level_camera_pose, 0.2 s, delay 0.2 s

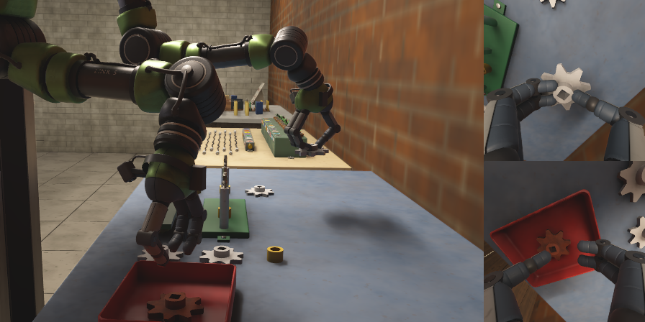R -89 256 629, -1 100 0, 34 0 94, 35, tips 0 -27 129, 12 26 130, -12 25 131. L 164 177 1103, 0 100 0, 91 0 42, 18, tips 0 18 128, 12 -17 131, -12 -17 131. Base. Camera 320, 0 18 98, 100 -2 0
R478564407499600500534500594035t500500500i500500500m500500500 L541544526500600500591500542018t500500500i500500500m500500500 B500500500

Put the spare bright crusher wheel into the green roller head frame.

R476563415500600500509500600035 L512544517500600500588500548004t500493497i500508495m500508495
